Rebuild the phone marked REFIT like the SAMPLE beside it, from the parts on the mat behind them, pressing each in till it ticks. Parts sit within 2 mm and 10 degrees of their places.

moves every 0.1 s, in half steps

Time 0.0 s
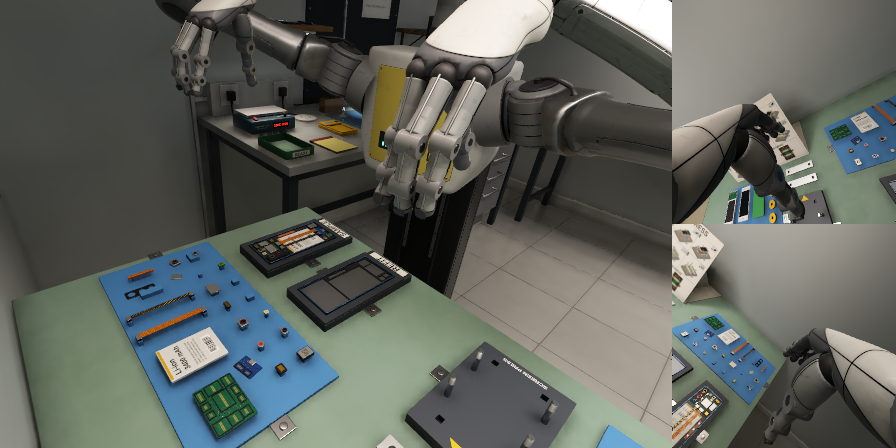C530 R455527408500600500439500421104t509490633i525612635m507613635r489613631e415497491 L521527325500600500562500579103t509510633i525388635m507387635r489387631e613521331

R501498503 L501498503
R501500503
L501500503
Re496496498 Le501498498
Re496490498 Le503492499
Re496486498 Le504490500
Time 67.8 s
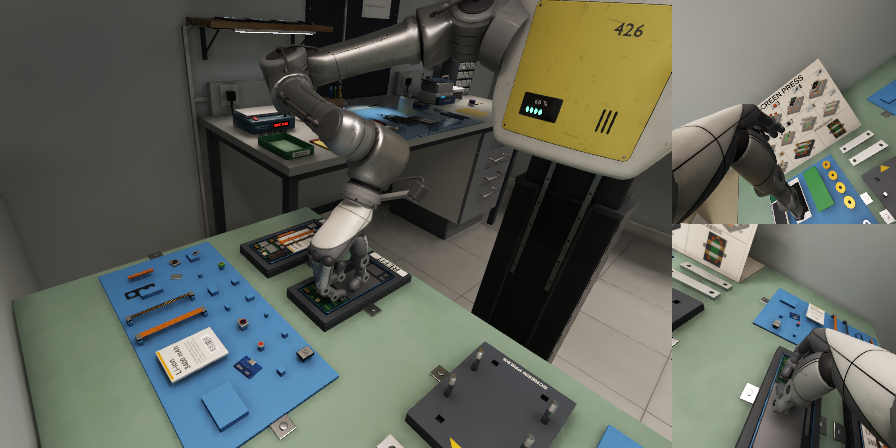C530 R510598366520598495422513439002t517537623i519562622m507547580r489543571e476530459 L562527274500600500575500566103t509510633i525388635m507387635r489387631e666502276

R501514503i499503503
Ri499505504
Ri498506505
Ri498508505
R505510504i498509506
R504502506
R506494507i498510507
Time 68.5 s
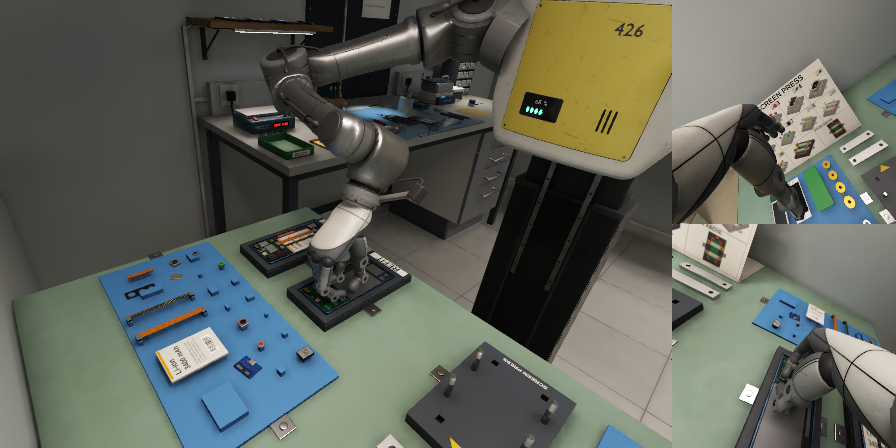C530 R510598366520598495422513439002t517537623i519562622m507547580r489543571e476530459 L562527274500600500575500566103t509510633i525388635m507387635r489387631e666502276

R505488504i498510506
R499482502500500500500t500499500i498509504
R477482497497500503500t500498500i499508502
R454484491494500504500i500500498
R430488486493500506500i501495497
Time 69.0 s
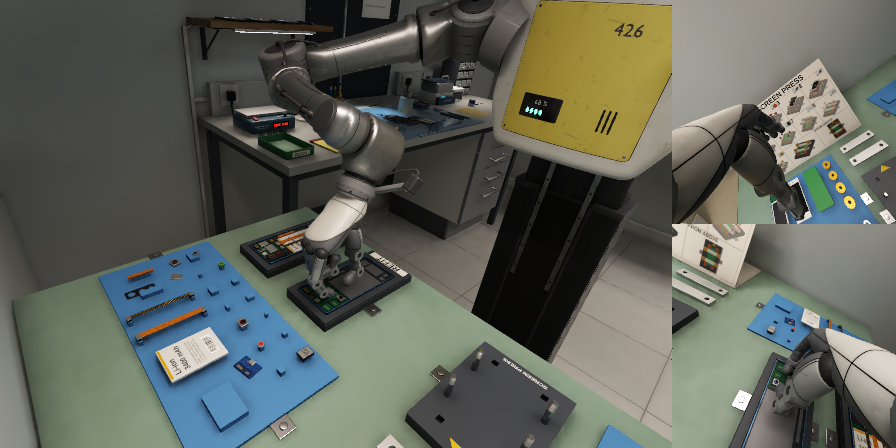C530 R506595366519598494422511439008t517535623i517572627m507547580r489543571e475527461 L562527274500600500575500566103t509510633i525388635m507387635r489387631e666502276

R415492480493502506500i501494497
R405496478493502506500
R403498477491500505500i500498499
R407500478491500507500
R414502482491502507500
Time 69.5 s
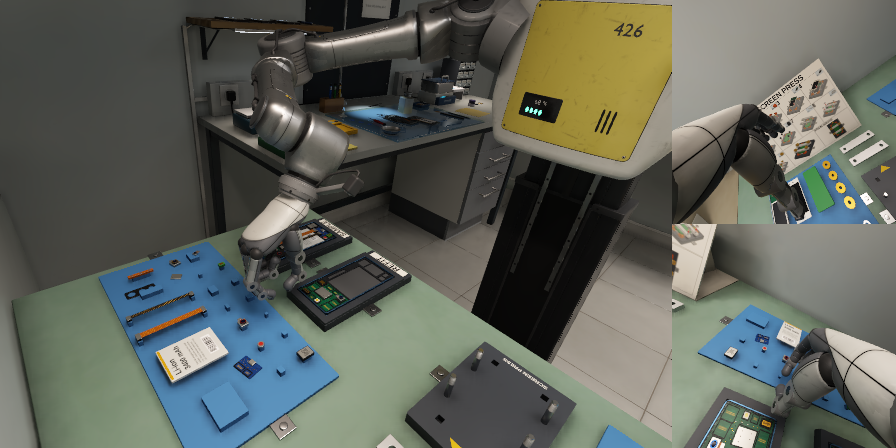C530 R481594359514598488421504439006t517535623i518567624m507547580r489543571e474523464 L562527274500600500575500566103t509510633i525388635m507387635r489387631e666502276

R433504485493502506500
R453504489493502506500
R472504495
R486502498497500503500
R494500500
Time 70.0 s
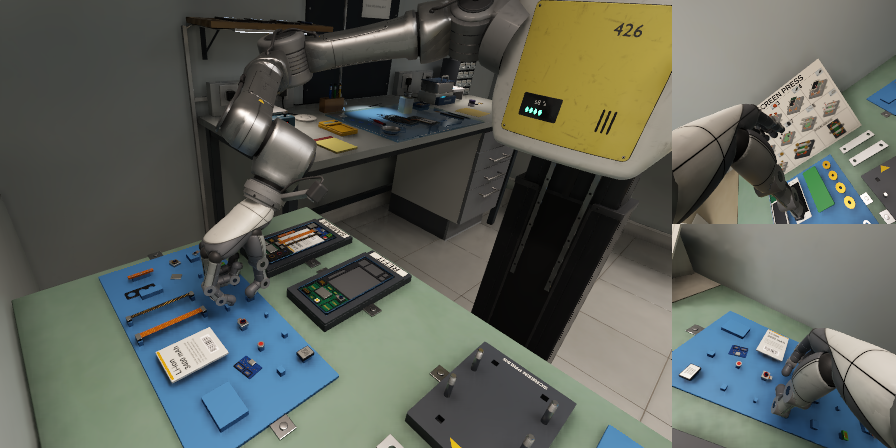C530 R469595356510598483420498439006t517535623i518567624m507547580r489543571e474523464 L562527274500600500575500566103t509510633i525388635m507387635r489387631e666502276

hold
hold
hold
R506504490499502502500
R513508475499504502500
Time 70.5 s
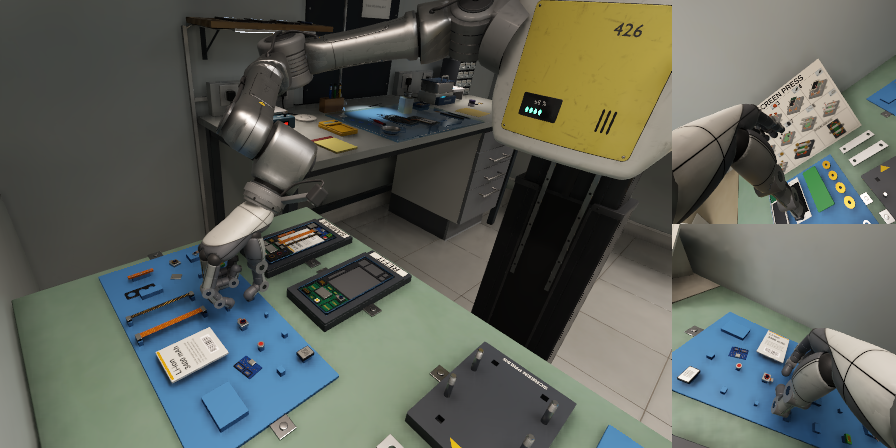C530 R469596354509598483420497440006t517535623i518567624m507547580r489543571e474524463 L562527274500600500575500566103t509510633i525388635m507387635r489387631e666502276

R516512468500506500500
R516512468500506500500
R510514480
R504512495
R503508503
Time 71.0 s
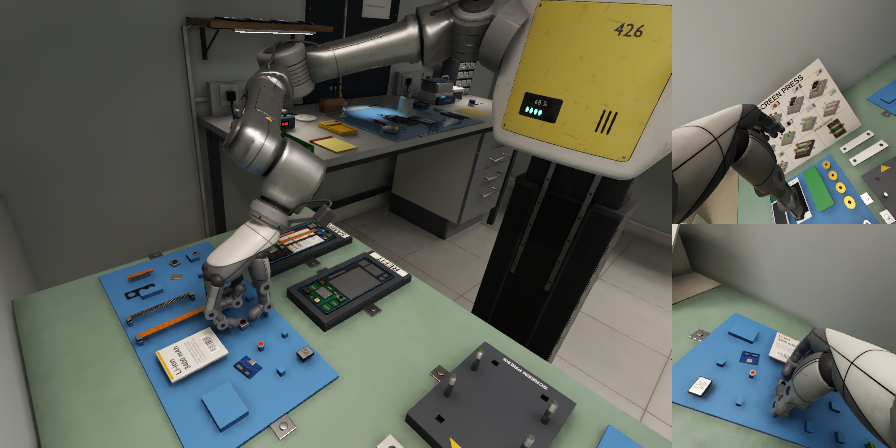C530 R472600349509598483418497443006t517535623i518567624m507547580r489543571e475528456 L562527274500600500575500566103t509510633i525388635m507387635r489387631e666502276

hold
R501500503
Rt500503500i500498500
Rt501506500i501494500
hold
Rt501506500i501494500
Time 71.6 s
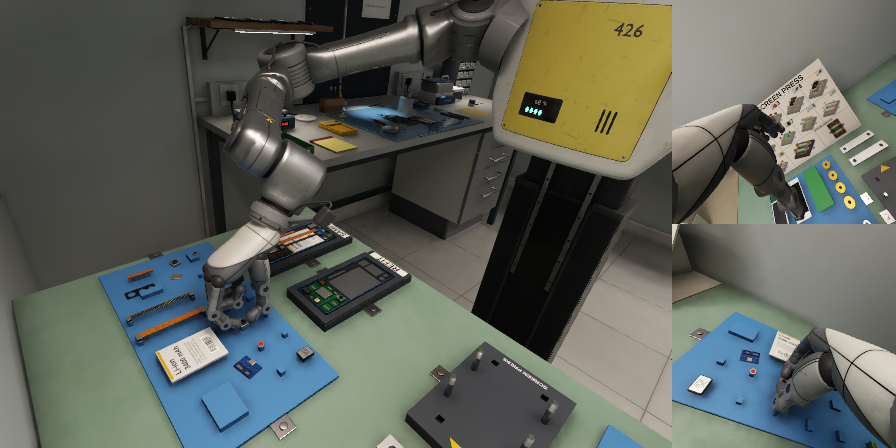C530 R472600349509598482418497443000t518540623i519562624m507547580r489543571e475528457 L562527274500600500575500566103t509510633i525388635m507387635r489387631e666502276

Rt500501499i500499499
Rt500504498i500496497
Rt501507497i501493496m500500496r500500497
hold
Rt501507497r500500497
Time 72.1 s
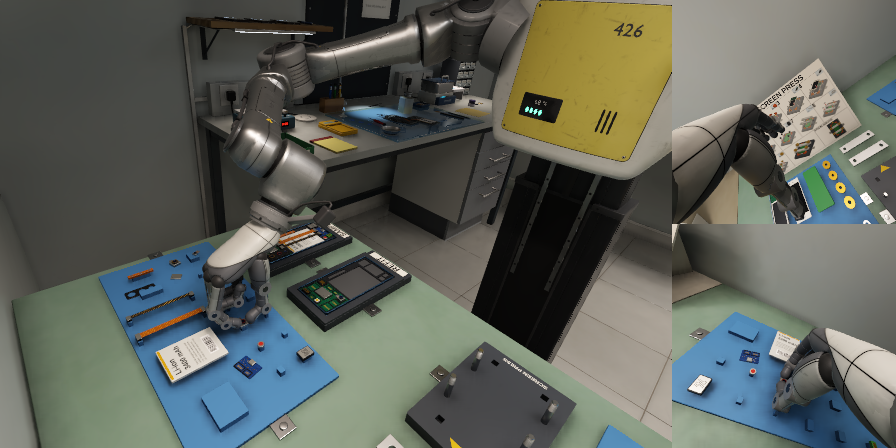C530 R472600349509598482418497443000t518540623i519562624m507547577r489543569e475528457 L562527274500600500575500566103t509510633i525388635m507387635r489387631e666502276

Rt501507497m500500497r500500497
Rt501507497m500500497r500500497
hold
Rm500500497r500501497
hold
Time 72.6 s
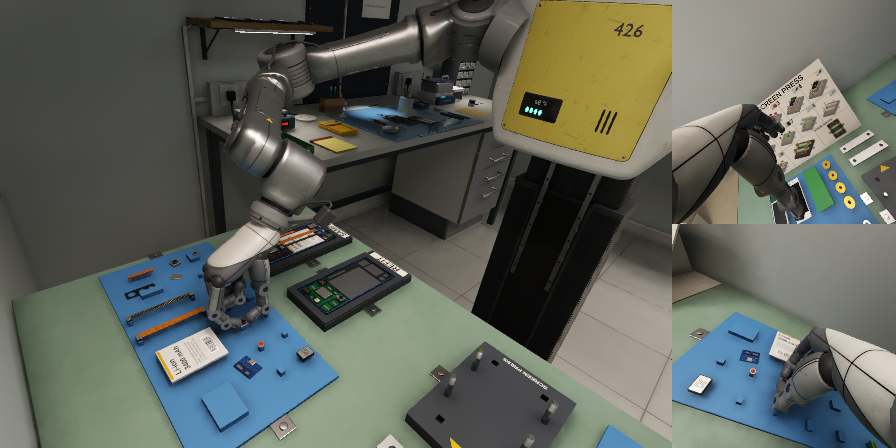C530 R472600349509598482418497443000t518540623i519562624m507547573r489543565e475528457 L562527274500600500575500566103t509510633i525388635m507387635r489387631e666502276

R501492503m500500497r500501497
R503484503m500500497
R518476508
R539472516m500501498r500501499
R561474525
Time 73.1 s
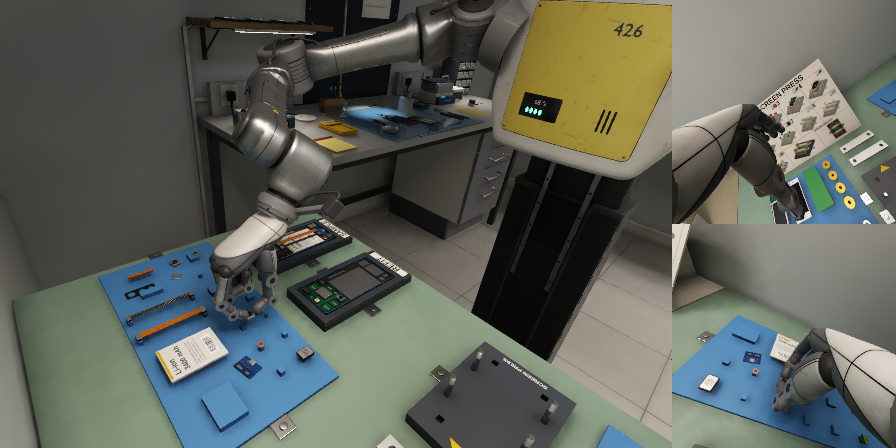C530 R475596350509598482418497443000t518540623i519562624m507548569r489545562e475526458 L562527274500600500575500566103t509510633i525388635m507387635r489387631e666502276

R576480532
R583490535t500507498r499501499
R586496534
R584504533
R575508529
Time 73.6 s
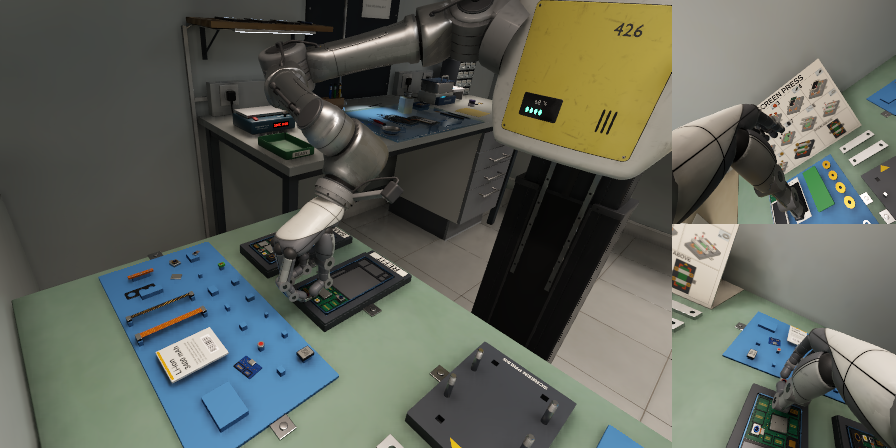C530 R496594358508598482418496443000t518540623i519562624m507548568r488546560e475529460 L562527274500600500575500566103t509510633i525388635m507387635r489387631e666502276

R555510523
R537508515
R522506509
R513504505
R507502505
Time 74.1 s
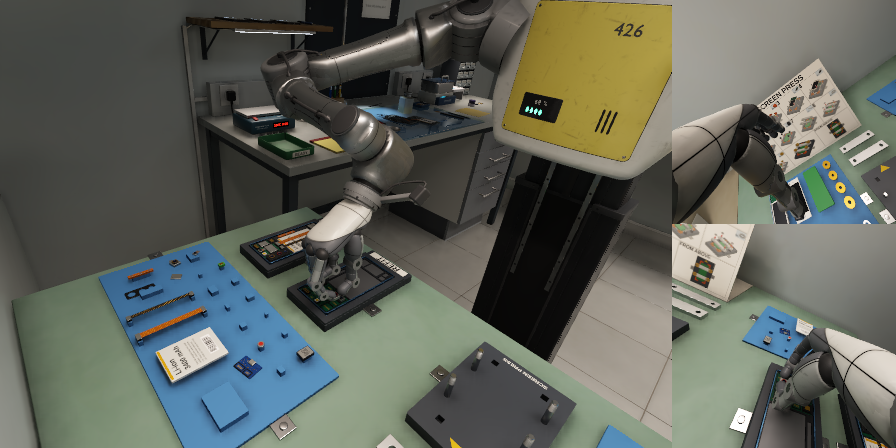C530 R506596362509598482418497443000t518540623i519562624m507548568r488546560e477533460 L562527274500600500575500566103t509510633i525388635m507387635r489387631e666502276

hold
hold
hold
R499504502
R498510499500498500500
R498510499
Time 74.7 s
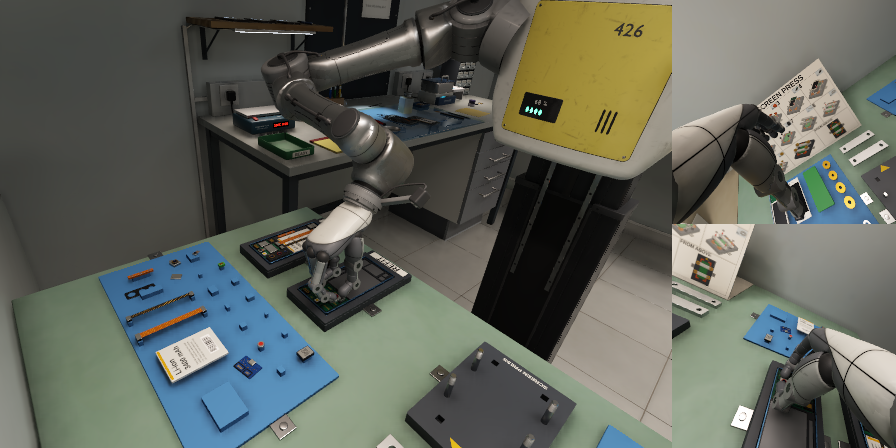C530 R506597362509598483418497442000t518540623i519562624m507548568r488546560e477533460 L562527274500600500575500566103t509510633i525388635m507387635r489387631e666502276

R499506502500500500500
hold
R501500503t500505498i501495498
Rt500502499i500498499
Rt500499500i500500499
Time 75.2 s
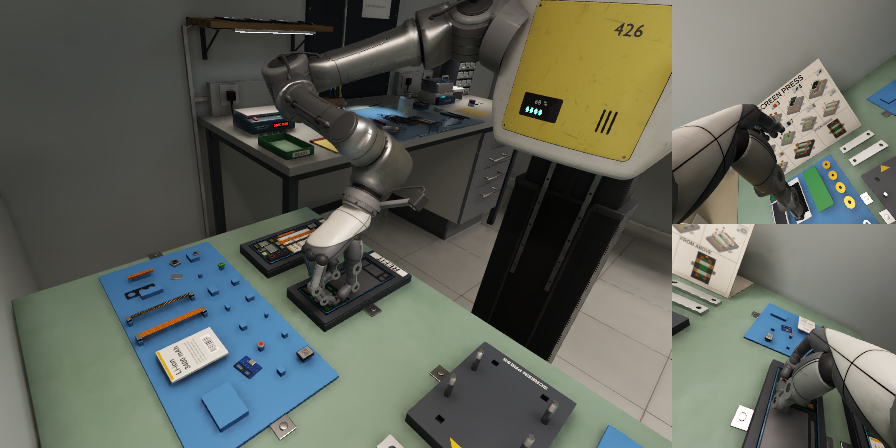C530 R506598362509598483418497442000t518540623i519563624m507548568r488546560e477534460 L562527274500600500575500566103t509510633i525388635m507387635r489387631e666502276

Ri500501500
Rt500498500i500501500
Ri500502500
Rt499495501i499503500
Rt499494501
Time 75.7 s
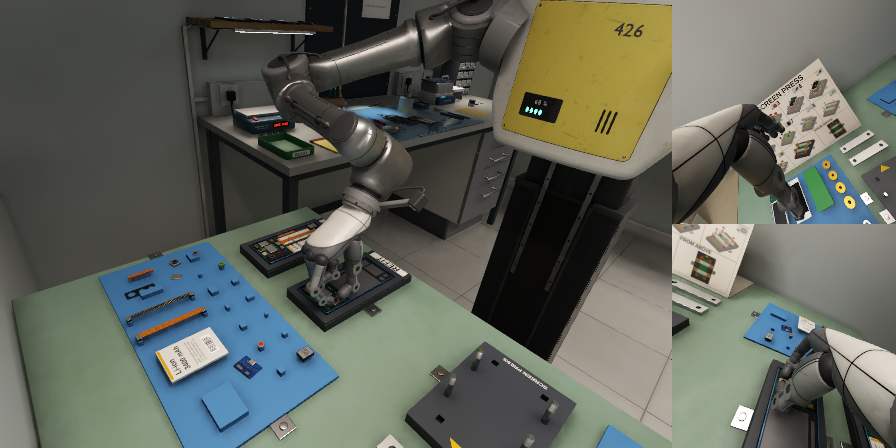C530 R506598362509598483418497442002t518539622i519565624m507548568r488546560e477534460 L562527274500600500575500566103t509510633i525388635m507387635r489387631e666502276

Rt499494501i500502500
Rt499495501
Rt499495501
hold
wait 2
R501494503e502506501
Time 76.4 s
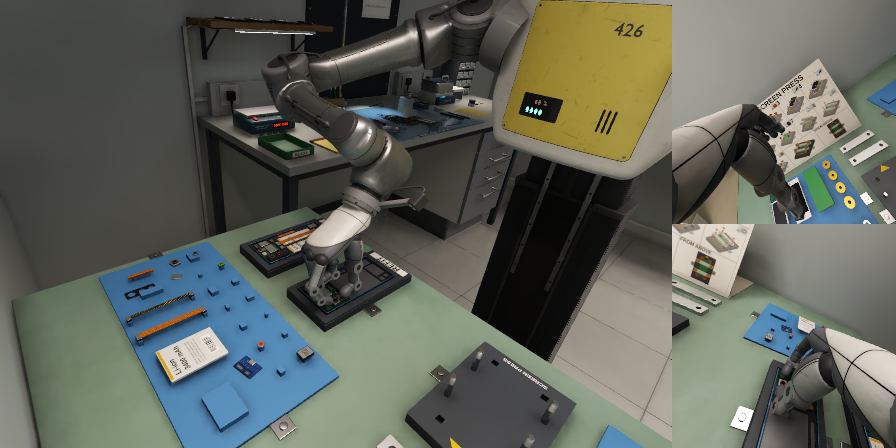C530 R506598362509598483418497442008t517534622i518567624m507548568r488546560e477534460 L562527274500600500575500566103t509510633i525388635m507387635r489387631e666502276

R503488503501500498500
R506488507507496494500t500499501m500500501r500500501
R509494510514494488500t501503500m500499506r500498505
R510498513518494484500t501504499i500499500m500498508r501497507
R510498513517494485500m500499508r501498507
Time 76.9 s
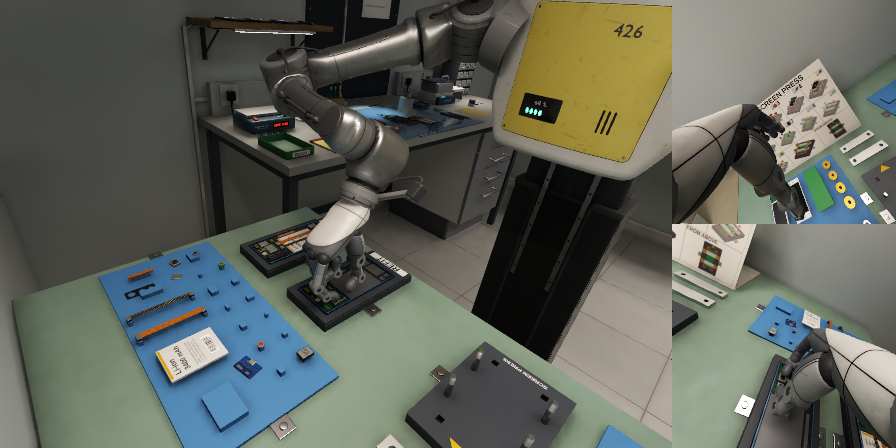C530 R508597364518598493421510440006t517534623i519566624m507547575r489544566e476531459 L562527274500600500575500566103t509510633i525388635m507387635r489387631e666502276

R506500507510496491500m500500506r501499506
R501504503m500500502r500500504
R497510501m499500502
R497512501
R499514502
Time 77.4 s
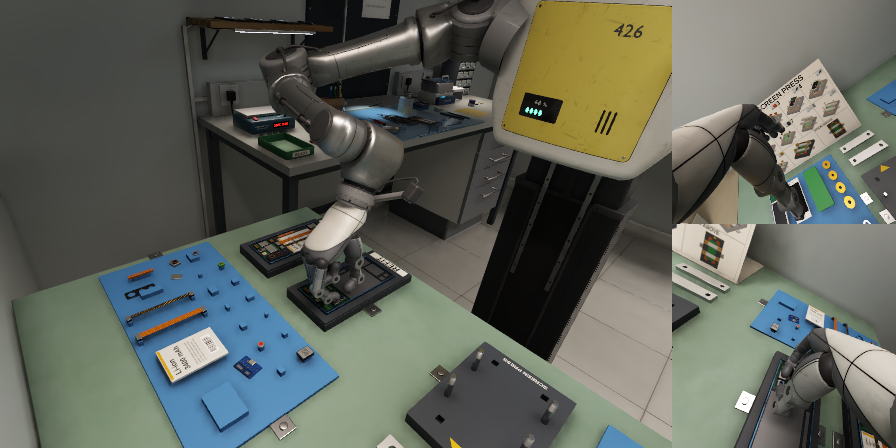C530 R508598364521598496422514439004t517535622i519564622m506546579r489543571e476530458 L562527274500600500575500566103t509510633i525388635m507387635r489387631e666502276

R499518502i499502501m500501501
Ri499503502
Ri498505504
Ri498506505
Ri498507505
Ri498508506
R504504506i498509506
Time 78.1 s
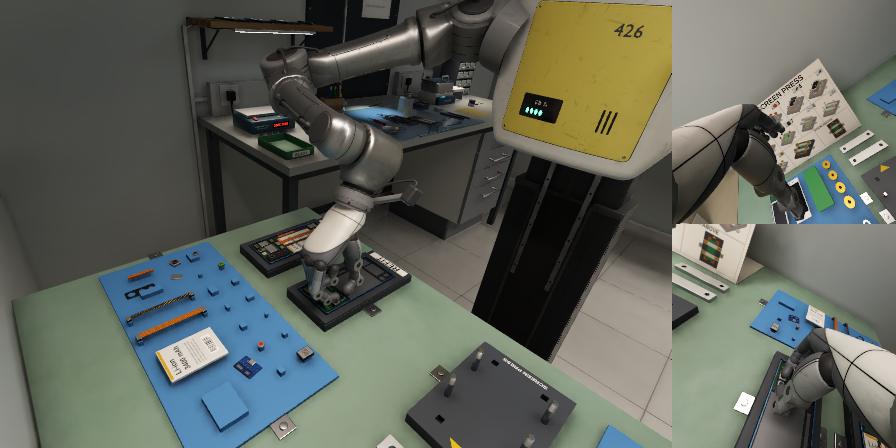C530 R507599364520598495422513439003t517535622i519562621m507547580r489543571e476531459 L562527274500600500575500566103t509510633i525388635m507387635r489387631e666503276

R506494507i498510506
R504488506i498510505
R498482504t500499500i498510504
R474482506498498499500t500496500i498511502
R446486510497498501500t499492500i499506498
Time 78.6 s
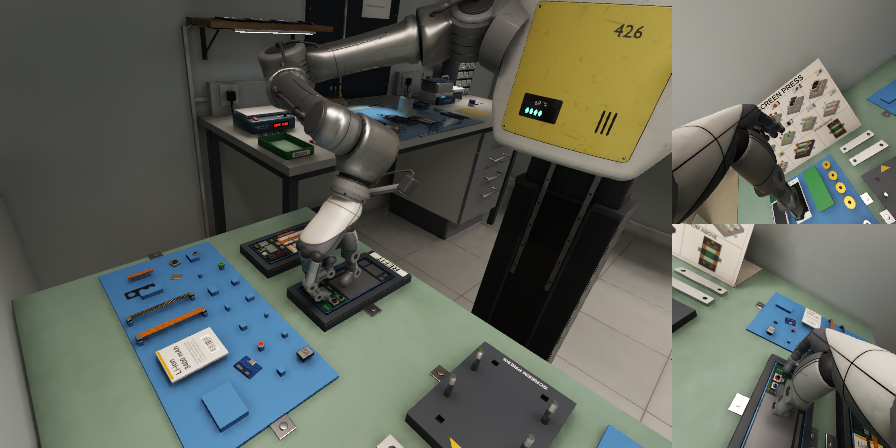C530 R504595365521598496422514438013t517533622i517576627m507547580r489543571e475528460 L562527274500600500575500566103t509510633i525388635m507387635r489387631e666502276

R418490515497500503500t498490500i500504497
R399494518496500505500t498490500i500503497
R390496519494500504500i500502498
R386496518495500502500
R386496518495500502500
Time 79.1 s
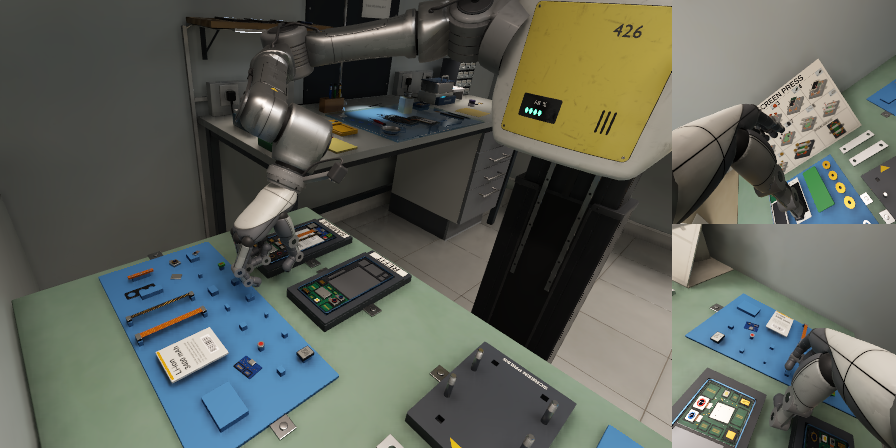C530 R477594369518598492422510438026t515522622i517580623m507547580r489543571e474520472 L562527274500600500575500566103t509510633i525388635m507387635r489387631e666502276

R386498518494500504500
R388500518496500505500
R388500520496500505500
R388500518494500504500
R389502516494500504500
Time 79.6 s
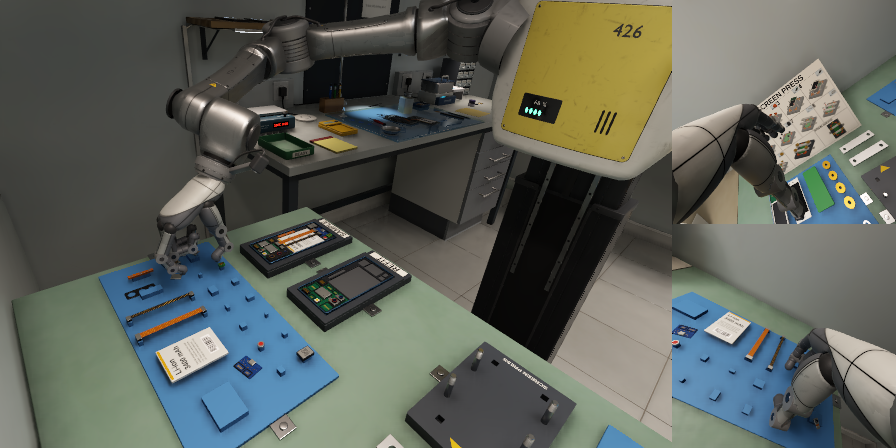C530 R446594373515598489423505437026t515522622i517580623m507547580r489543571e474517477 L562527274500600500575500566103t509510633i525388635m507387635r489387631e666502276

R394504516496500505500
R402504516496500505500
R423506513496500505500
R446506510496500505500
R470502505
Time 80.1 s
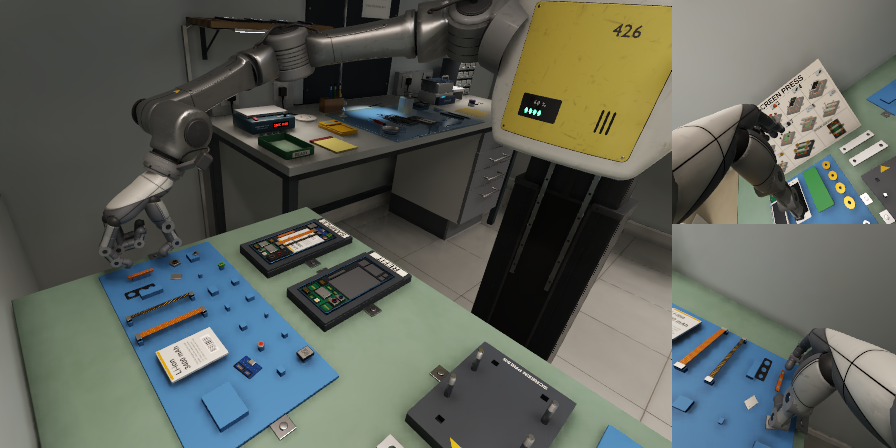C530 R424596377513598486423501437026t515522622i517580623m507547580r489543571e475521475 L561527274500600500575500566103t509510633i525388635m507387635r489387631e666502276

R484500502497500503500
R493500501
hold
hold
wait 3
R504498500
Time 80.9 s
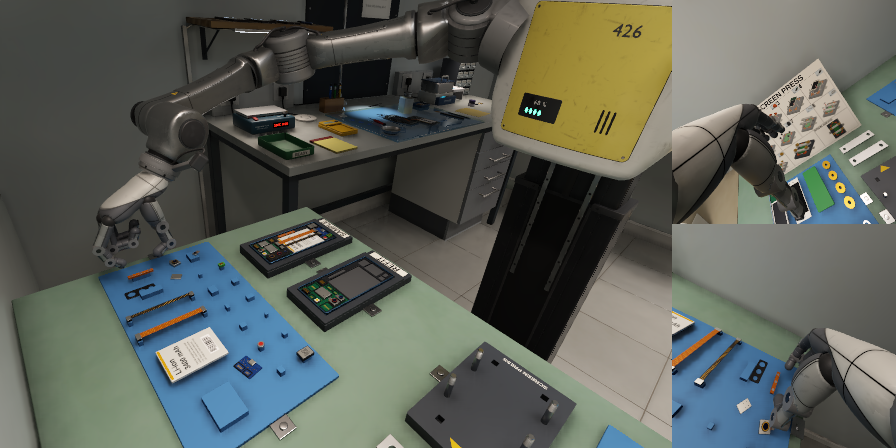C530 R423596377512598485423499436026t515522622i517580623m507547580r489543571e475522475 L562527274500600500575500566103t509510633i525388635m507387635r489387631e666502276

hold
hold
hold
R504508491
R504518480
R504520484
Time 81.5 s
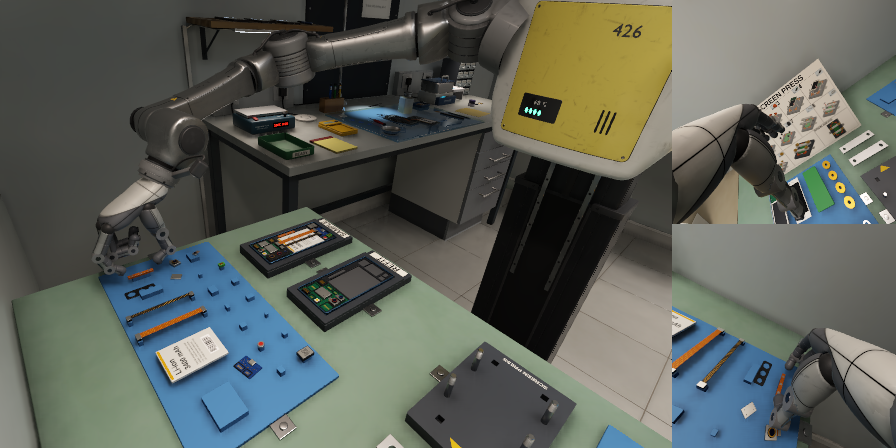C530 R423598374512598485423499436026t515522622i517580623m507547580r489543571e475523472 L562527274500600500575500566103t509510633i525388635m507387635r489387631e666502276

R502514494
R502508501
hold
R504500502
Rt500503500i500499500
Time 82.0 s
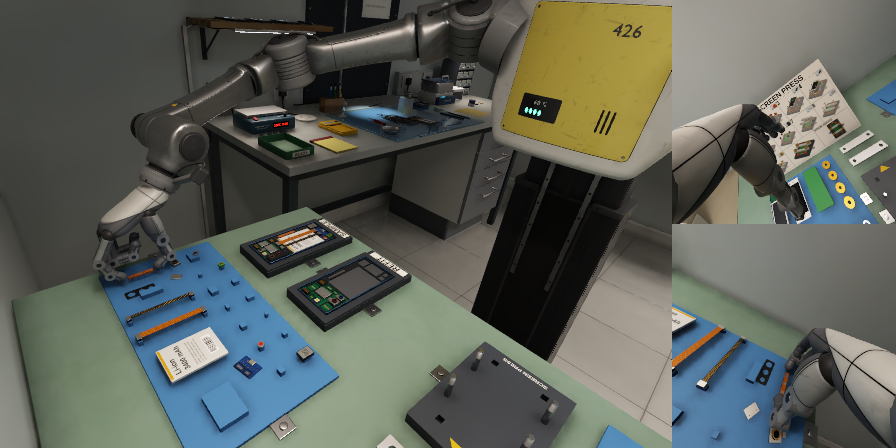C530 R424600373512598485423499436026t515522622i517580623m507547580r489543571e475525471 L562527274500600500575500566103t509510633i525388635m507387635r489387631e666502276

Rt501506500i501495500
hold
Rt501505499i501495500
Rt501505500i500496501
Rt500502499i500498499
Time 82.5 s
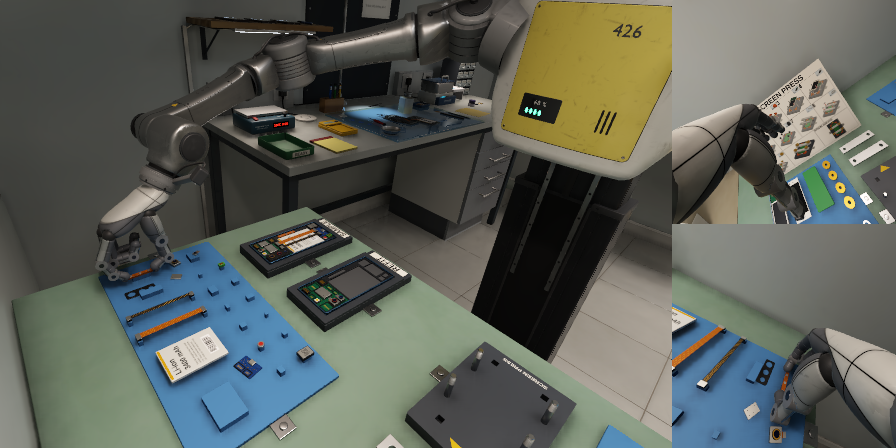C530 R424600373512598485423499436018t516527623i517575624m507547580r489543571e475525471 L562527274500600500575500566103t509510633i525388635m507387635r489387631e666502276

Rt500505499i500495498m500500497r500500498
Rt501506498i501494497r500500497
Rt500507498i501493498m500500497r500500497
Rt500507498m500500497r500500497
Rt500507498m500500497r500500497
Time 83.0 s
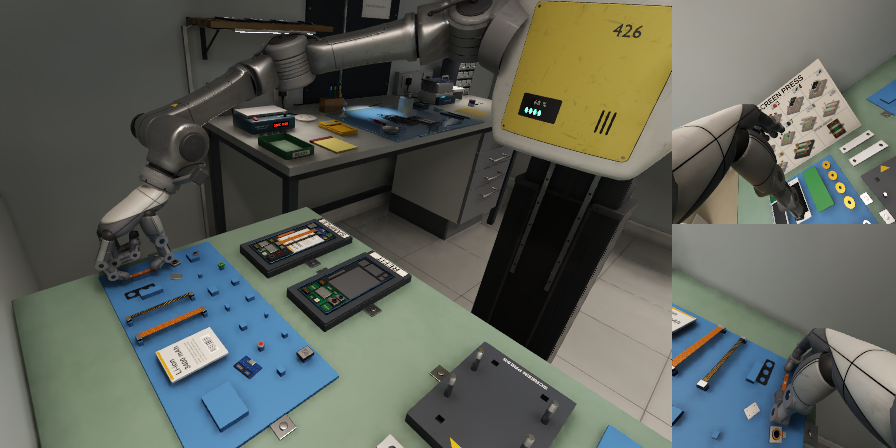C530 R424600373512598485423499436019t516527622i517575624m507547575r489543567e475525471 L562527274500600500575500566103t509510633i525388635m507387635r489387631e666502276

Rt500507499m500500497r500500497
Rt500507499m500500497r500501497
hold
R502492501t500507498m500500497r500501497
R506484502
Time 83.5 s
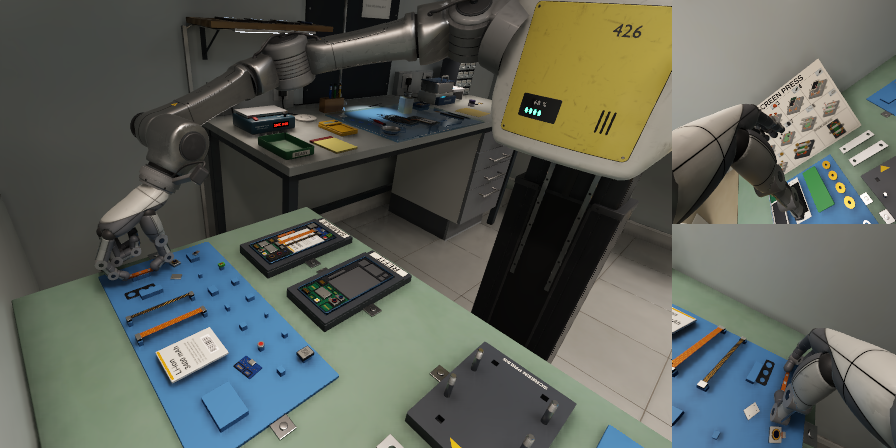C530 R424600373512598485423499436018t516527623i517575624m507548571r489545562e475525471 L562527274500600500575500566103t509510633i525388635m507387635r489387631e666502276

R524478504t500507498m500500497r500501498
R550476506
R575478507t500507498m500501498r500501499
R591480510
R600484509
